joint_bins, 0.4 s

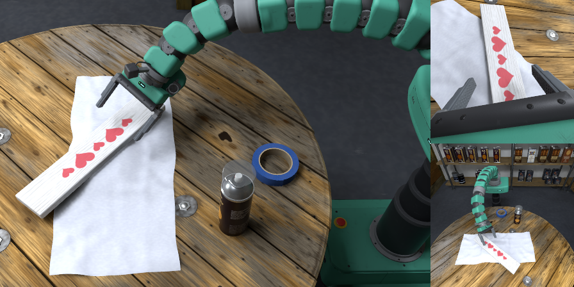R joints 2 24 3 8 38 15 92, 908 36 92, 60 38 -70, 75 -58 33, 110. Torso joints 285. Camera 732 771 894, -4 -63 -77, -100 3 3

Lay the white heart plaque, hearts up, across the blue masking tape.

134 140 139 107 130 158 164 255 128
